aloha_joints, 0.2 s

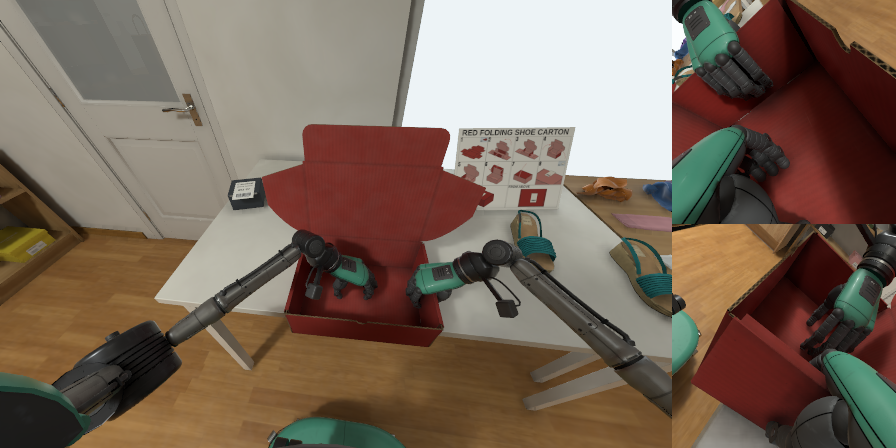R joints 26 44 -35 96 81 -74 -67, 420 -168 816, 3 0 -100, -2 100 0, 7, tips 16 34 124, 21 56 124, 4 56 125, -13 56 121, -27 56 109. L joints 32 24 -45 91 61 -68 -46, 433 10 797, 2 0 -100, -11 99 0, 55, tips 17 -12 125, 21 -82 125, 4 -83 125, -13 -83 121, -28 -85 109. Torso joints 297. Base. Head 7 39. Camera 110 11 1358, 72 10 -68, 12 -99 -1
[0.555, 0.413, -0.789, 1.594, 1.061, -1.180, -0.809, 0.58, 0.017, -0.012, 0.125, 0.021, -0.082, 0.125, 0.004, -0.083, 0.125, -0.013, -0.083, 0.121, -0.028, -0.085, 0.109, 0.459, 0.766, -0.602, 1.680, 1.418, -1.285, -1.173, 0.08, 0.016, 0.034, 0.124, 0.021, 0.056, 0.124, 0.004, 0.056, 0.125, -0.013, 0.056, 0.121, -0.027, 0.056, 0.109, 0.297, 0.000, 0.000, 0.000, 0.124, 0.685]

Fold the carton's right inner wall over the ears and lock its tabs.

[0.559, 0.406, -0.789, 1.570, 1.069, -1.177, -0.825, 0.58, 0.015, -0.012, 0.125, 0.021, -0.083, 0.125, 0.004, -0.083, 0.125, -0.013, -0.083, 0.121, -0.027, -0.085, 0.109, 0.482, 0.733, -0.644, 1.624, 1.379, -1.300, -1.163, 0.00, 0.016, 0.044, 0.122, 0.021, 0.056, 0.124, 0.004, 0.056, 0.124, -0.013, 0.054, 0.121, -0.027, 0.055, 0.109, 0.296, 0.000, 0.000, 0.000, 0.124, 0.685]
